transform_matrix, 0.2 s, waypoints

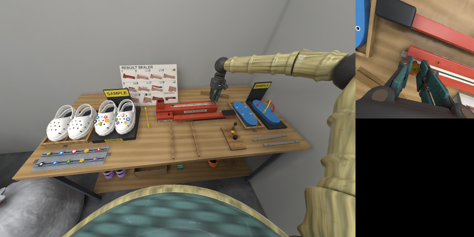R 855 -202 107, 0 0 -100, -23 97 0, 20. Base. Camera 131 5 609, 70 5 -71, 7 -100 0
matrix: -0.973 -0.232 -0.001 0.855 -0.232 0.973 0.001 -0.202 0.001 0.001 -1.000 0.107; gripper: 0.020
base: 0.000 0.000 0.000

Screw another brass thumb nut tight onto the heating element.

matrix: -0.976 -0.218 0.004 0.855 -0.218 0.976 0.001 -0.201 -0.004 0.000 -1.000 0.104; gripper: 0.016
base: 0.000 0.000 0.001
